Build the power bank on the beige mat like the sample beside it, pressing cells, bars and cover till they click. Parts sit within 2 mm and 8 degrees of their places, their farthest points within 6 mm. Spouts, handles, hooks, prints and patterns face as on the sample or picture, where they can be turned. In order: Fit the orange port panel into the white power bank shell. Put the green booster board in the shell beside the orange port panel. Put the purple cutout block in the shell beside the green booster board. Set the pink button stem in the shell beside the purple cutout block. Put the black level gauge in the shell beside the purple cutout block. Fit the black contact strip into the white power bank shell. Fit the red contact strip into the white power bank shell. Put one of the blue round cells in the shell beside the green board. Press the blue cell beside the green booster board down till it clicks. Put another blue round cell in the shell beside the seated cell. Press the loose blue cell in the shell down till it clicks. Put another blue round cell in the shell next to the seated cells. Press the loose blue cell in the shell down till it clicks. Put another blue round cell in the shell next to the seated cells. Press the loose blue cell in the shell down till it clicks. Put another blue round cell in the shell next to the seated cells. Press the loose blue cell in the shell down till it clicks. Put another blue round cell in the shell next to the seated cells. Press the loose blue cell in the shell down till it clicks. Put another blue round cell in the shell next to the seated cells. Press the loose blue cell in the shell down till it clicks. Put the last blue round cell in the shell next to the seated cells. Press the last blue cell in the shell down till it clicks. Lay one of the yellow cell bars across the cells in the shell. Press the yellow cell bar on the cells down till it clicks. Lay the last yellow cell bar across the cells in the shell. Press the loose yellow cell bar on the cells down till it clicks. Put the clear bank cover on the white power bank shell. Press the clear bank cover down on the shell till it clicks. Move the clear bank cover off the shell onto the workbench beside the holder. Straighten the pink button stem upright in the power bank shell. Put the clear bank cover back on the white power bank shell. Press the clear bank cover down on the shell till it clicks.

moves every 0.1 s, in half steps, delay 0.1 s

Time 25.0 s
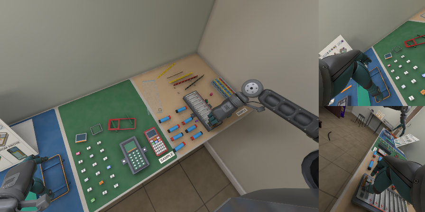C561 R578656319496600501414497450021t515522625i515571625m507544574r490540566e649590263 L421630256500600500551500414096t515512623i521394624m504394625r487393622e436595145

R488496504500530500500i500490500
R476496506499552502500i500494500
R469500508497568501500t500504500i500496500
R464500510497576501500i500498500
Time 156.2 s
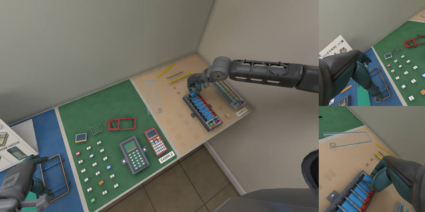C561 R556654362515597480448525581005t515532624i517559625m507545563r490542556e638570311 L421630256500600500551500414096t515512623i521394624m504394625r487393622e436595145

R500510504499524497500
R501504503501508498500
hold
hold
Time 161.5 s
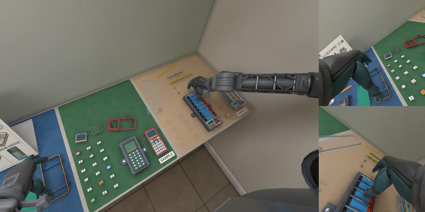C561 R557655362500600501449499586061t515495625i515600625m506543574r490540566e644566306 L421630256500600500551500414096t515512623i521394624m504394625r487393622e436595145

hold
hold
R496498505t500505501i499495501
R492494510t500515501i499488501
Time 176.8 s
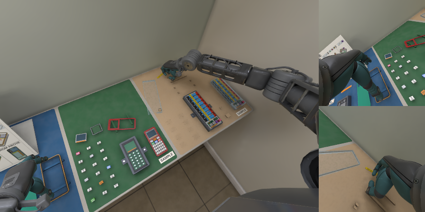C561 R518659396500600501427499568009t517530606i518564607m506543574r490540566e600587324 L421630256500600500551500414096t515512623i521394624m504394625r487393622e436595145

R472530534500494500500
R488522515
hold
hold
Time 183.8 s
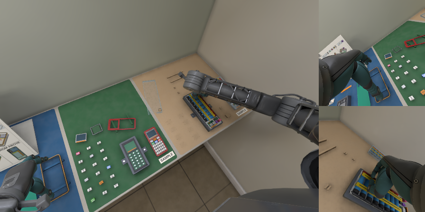C561 R564658358503600497586499551000t518534606i519555608m506543567r490541560e620599303 L421630256500600500551500414096t515512623i521394624m504394625r487393622e436595145

R500508500
R500510500
R500508500
R500506500
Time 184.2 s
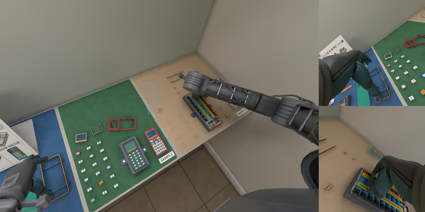C561 R564660358503600497586499550000t518534606i519555608m506543567r490541560e620600303 L421630256500600500551500414096t515512623i521394624m504394625r487393622e436595145

hold
hold
hold
Rt500501499i500498499
Rt501500500i500499500
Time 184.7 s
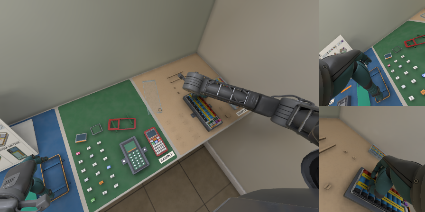C561 R564661358503600497586499550000t518534606i519555608m506543567r490541560e620600303 L421630256500600500551500414096t515512623i521394624m504394625r487393622e436595145

Rt500498500i500502500
Rt500495501i500505500
Rt499494501i499509500m500500502r500500502
Rt500497500m500500504r500499504
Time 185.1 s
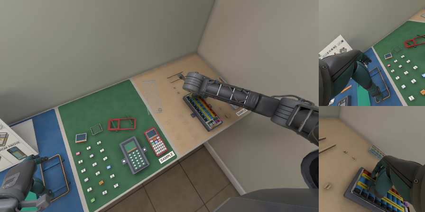C561 R564660358503600497586499550007t518530607i519560608m506543567r490541560e620600303 L421630256500600500551500414096t515512623i521394624m504394625r487393622e436595145

Rt500500499m500500506r500499505
hold
Rm500500503r500500502
R500498500r500500501
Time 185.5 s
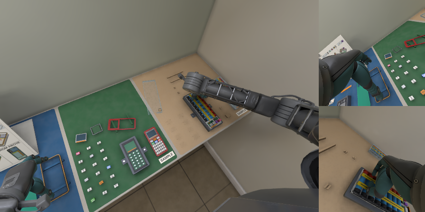C561 R564660358503600497586499550009t518529606i518564608m506543573r490540565e620600303 L421630256500600500551500414096t515512623i521394624m504394625r487393622e436595145

R500494500r500500501
R500488500
R500488500m500501501
hold
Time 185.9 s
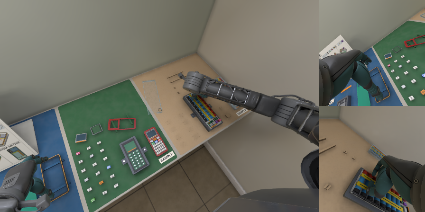C561 R564659358503600497586499550009t518530606i518564608m506543574r490540566e620599303 L421630256500600500551500414096t515512623i521394624m504394625r487393622e436595145

hold
hold
R505500493500470500500t499489501i498511500
R507500486500440500500t499488501
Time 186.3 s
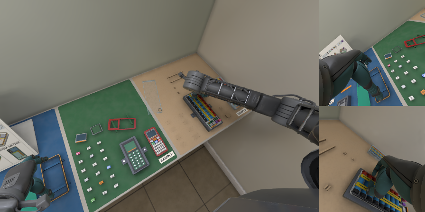C561 R564658358503600497582499557013t518527607i518566608m506544574r490540566e623598303 L421630256500600500551500414096t515512623i521394624m504394625r487393622e436595145

R515500478502418501500e582428498
R514500475501408503500t499497499e588406499
R514498475501404503500e584392499
R514498475501404503500i500501500
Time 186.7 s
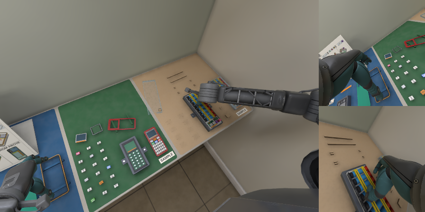C561 R567658353504600501531498595026t516518606i516575608m506544574r490540566e640580302 L421630256500600500551500414096t515512623i521394624m504394625r487393622e436595145

R514500475500404504500
R514500475500404504500
R512504479499414504500
R509506486499430504500
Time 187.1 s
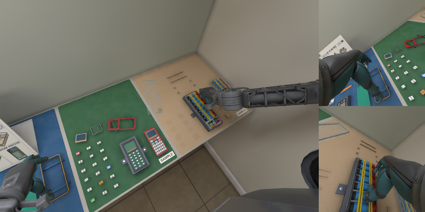C561 R569659348501600503458497591027t516518606i516576608m506544574r490540566e649558303 L421630256500600500551500414096t515512623i521394624m504394625r487393622e436595145

R505504493499460504500
R503502497499486502500
hold
hold
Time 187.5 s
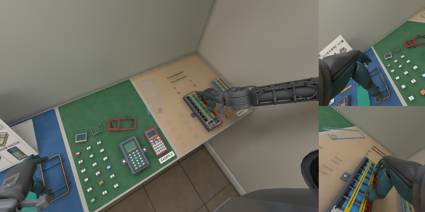C561 R570660347500600503448497585027t516518606i516576608m506544574r490540566e649553303 L421630256500600500551500414096t515512623i521394624m504394625r487393622e436595145

R500502504
R500506504
R499506502499500502500
hold
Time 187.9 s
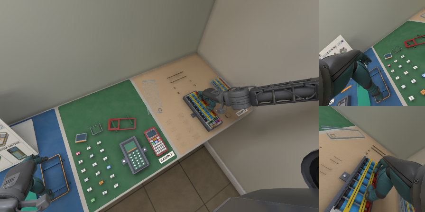C561 R570660348499600503448497585027t516518606i516576608m506544574r490540566e649554303 L421630256500600500551500414096t515512623i521394624m504394625r487393622e436595145

R500506500
R500510500
R501520498
R501530496t501500501
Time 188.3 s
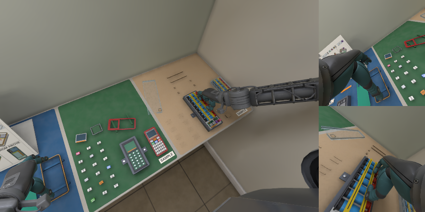C561 R570661348499600503448497585026t516518606i516575607m506544574r490540566e649555303 L421630256500600500551500414096t515512623i521394624m504394625r487393622e436595145

R501530496
hold
hold
hold
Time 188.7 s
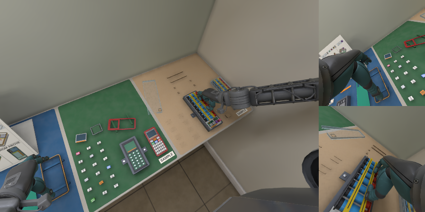C561 R570661348499600502448497585026t516519606i516575606m506544574r490540566e649555303 L421630256500600500551500414096t515512623i521394624m504394625r487393622e436595145

R499506497t501499501
R499484497
R498468499i499500502
R501462503t499500500
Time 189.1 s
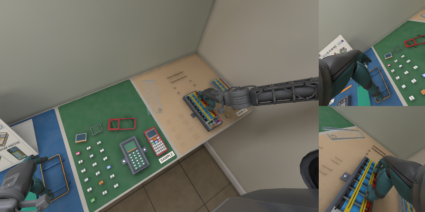C561 R570658348499600502448497585027t517518607i516576608m506544574r490540566e649552303 L421630256500600500551500414096t515512623i521394624m504394625r487393622e436595145

R501476503i500500499
Ri500500499
hold
L500500500
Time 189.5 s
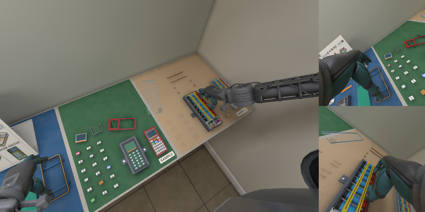C561 R570655348499600503448497585027t516518607i516576608m506544574r490540566e650549303 L421630256500600500551500414096t515512623i521394624m504394625r487393622e436595145

hold
Rt501499504i500503506m500500504
Rt502491512i501512514m499505522
Rt503481516i503523516m498523542
Rt498475512i505524510m499554544
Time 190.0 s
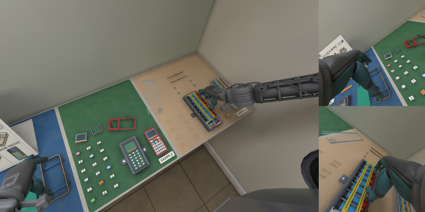C561 R570655348499600503448497585045t518509619i517590622m505548598r490540566e650549303 L421630256500600500551500414096t515512623i521394624m504394625r487393622e436595145

Rt498480505i505513503m500555527
Rt498488500i505506500m502537508
Rt499495499m502517500
hold
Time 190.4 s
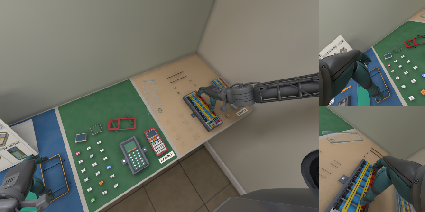C561 R570655348499600503448497585096t516488623i523605624m506605626r490540566e650549303 L421630256500600500551500414096t515512623i521394624m504394625r487393622e436595145

R493500502500496500500t499505501i501493501m501496500
R461498507500482500500m500496500
R424496514500464500500t500505501i500494501m500496500
R401496520500452500500t500503501i500499500m500501500
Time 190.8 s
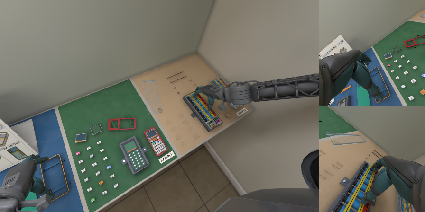C561 R562655349499600502437498578092t515493624i524598626m506601626r490540566e649555304 L421630256500600500551500414096t515512623i521394624m504394625r487393622e436595145

R392498521502448501500t500505501i500498500m500498500r500500499
R385500523502444501500t500501500i500501500m500501500r500500501
R380500524500442500500t500505501i500499500m500497500r500500499
R374500523500440500500t500509501i500495501m500495500r500500497
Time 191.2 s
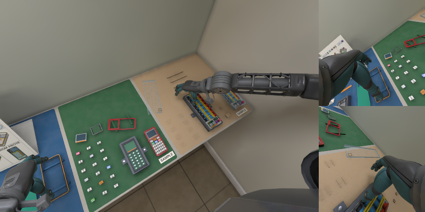C561 R534654355499600501409498542086t515498625i524597626m506600626r490540566e638573309 L421630256500600500551500414096t515512623i521394624m504394625r487393622e436595145

R372500523502438501500t500514501i499493501m500492500r500500497
R372500523502438501500t500496499i500502500m500501500r500500501
R374502523500438500500t500492498i500504499m500501500
R392512520500446500500
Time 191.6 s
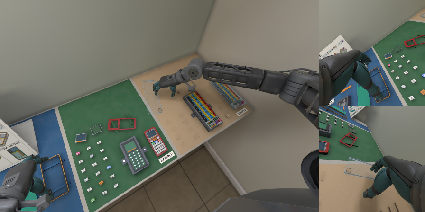C561 R507654360498600500400498497084t515498625i524597626m506598626r490540565e613586320 L421630256500600500551500414096t515512623i521394624m504394625r487393622e436595145

R422526514502456501500r500500501
R461530507503472499500
R487516501
R499504502500498500500
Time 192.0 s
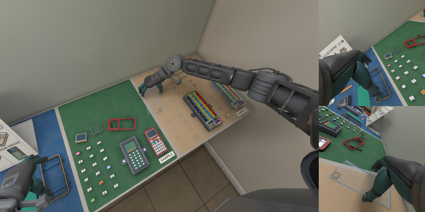C561 R499659361499600501402499481086t515497624i524597625m506597625r490540566e597590323 L421630256500600500551500414096t515512623i521394624m504394625r487393622e436595145

hold
hold
R501502498
R503512499502500501500
R503522499e501502498
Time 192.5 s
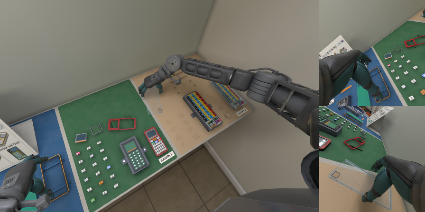C561 R499659361498600500402499481086t515497624i524597625m506597625r490540566e597590322 L421630256500600500551500414096t515512623i521394624m504394625r487393622e436595145

R501524498
R500520500
R502512501
hold
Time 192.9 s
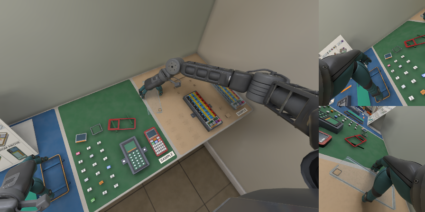C561 R500664361498600501402498480086t515497624i524597625m506597625r490540566e597591322 L421630256500600500551500414096t515512623i521394624m504394625r487393622e436595145

hold
hold
Rt500506500i500495500m500495500
hold
Rt500506500i500495500m500495500
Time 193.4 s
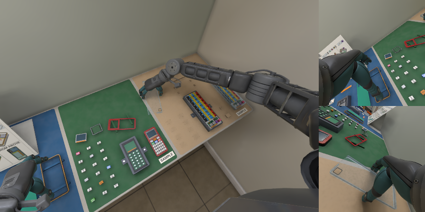C561 R500664361498600501402498480080t515500624i524594625m506595625r490540566e597591322 L421630256500600500551500414096t515512623i521394624m504394625r487393622e436595145

Rt500506500i500495500m500495500
Rt500502500i500495500m500495500
Rt500504500i500499500m500499500
Rt500510501i500498501m500498500r500500498
Rt500517500i500495500m500496499r500500497
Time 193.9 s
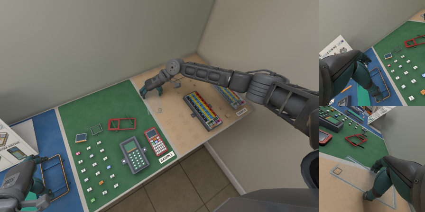C561 R500664361498600501402498480074t515502624i524591625m506591626r490540566e597591322 L421630256500600500551500414096t515512623i521394624m504394625r487393622e436595145

Rt501517500i499493500m500493499
Rt501515500i499491500m500492499r500500497
Rm500491500r500500497
hold
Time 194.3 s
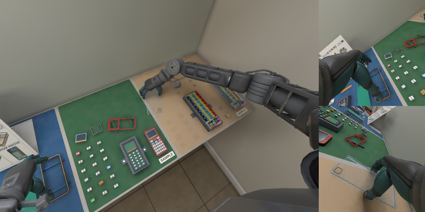C561 R500664361498600501402498480072t515505624i523591625m506592625r490540562e597591322 L421630256500600500551500414096t515512623i521394624m504394625r487393622e436595145

Rm500492500r500500497
hold
R500492500
R500478500r500501498
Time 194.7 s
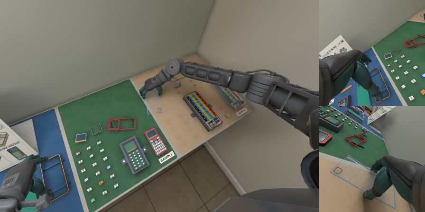C561 R500664361498600501402499480072t515504624i523591625m506591625r490540559e597591322 L421630256500600500551500414096t515512623i521394624m504394625r487393622e436595145

R511446498499496502500
R531420492500490500500
R561420484500486500500r500501499
R590440476500486500500
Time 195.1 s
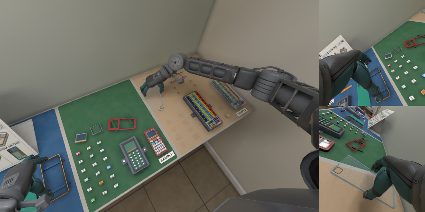C561 R504651360498600502403498476072t515504624i523591625m507591625r490541557e606585323 L421630256500600500551500414096t515512623i521394624m504394625r487393622e436595145

R610466468498486499500
R616484464498484499500r500501499e595452476
R615494466498484499500
R617500467498486499500
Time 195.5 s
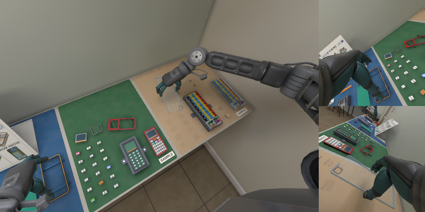C561 R527644353498600501406498465072t515504624i523591625m507591625r490543556e627576318 L421630256500600500551500414096t515512623i521394624m504394625r487393622e436595145

R619500468500486500500
R619500468500486500500
R616500469498486499500
R609502470499486497500
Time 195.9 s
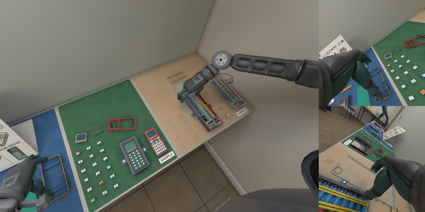C561 R553645345498600501410498456072t515504624i523591625m507591625r490543556e643561309 L421630256500600500551500414096t515512623i521394624m504394625r487393622e436595145

R584512476501488498500
R557524485500492500500
R527520491
R508508496498498499500
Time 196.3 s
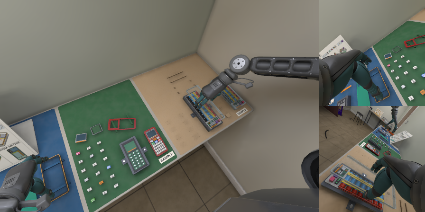C561 R569648341498600501414499449072t515504624i523591625m507591625r490543556e647554306 L421630256500600500551500414096t515512623i521394624m504394625r487393622e436595145

hold
hold
R499512502503500497500
R497524501507498494500
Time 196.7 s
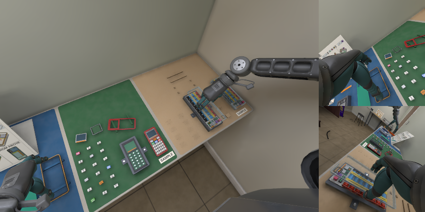C561 R569648340498600501414499449072t515504624i523591625m507591625r490543556e647555306 L421630256500600500551500414096t515512623i521394624m504394625r487393622e436595145

R496528499507498494500
R497524497505500493500
R499518497
R498514499503500499500
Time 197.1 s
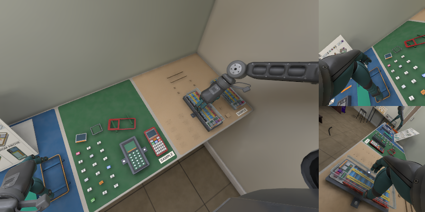C561 R568654340503600504415505448072t515504624i523591625m507591625r490543556e645558307 L421630256500600500551500414096t515512623i521394624m504394625r487393622e436595145

R502512501503500499500
R502512501
R502506501
R503502503
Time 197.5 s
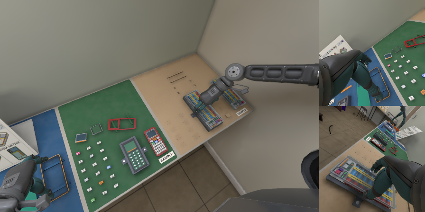C561 R569657341504600506415506448072t515504624i523591625m507591625r490543556e645559307 L421630256500600500551500414096t515512623i521394624m504394625r487393622e436595145

R505500504496500505500
R503502503495500509500
R502502501495500509500
R500500500496500505500
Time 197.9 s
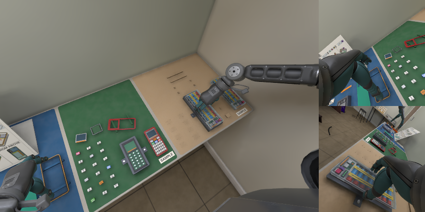C561 R569657341500600503415501448072t515504624i523591625m507591625r490543556e645560307 L421630256500600500551500414096t515512623i521394624m504394625r487393622e436595145

R500500500
hold
Rt499515500i500492501
hold
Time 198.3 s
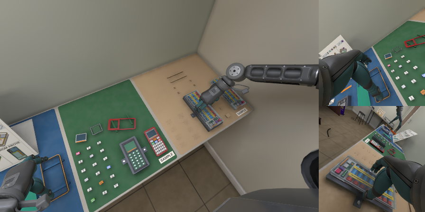C561 R569657341498600502415499448072t515504624i524591625m507591625r490543556e645560307 L421630256500600500551500414096t515512623i521394624m504394625r487393622e436595145

hold
R500502500499500502500
hold
R500504500
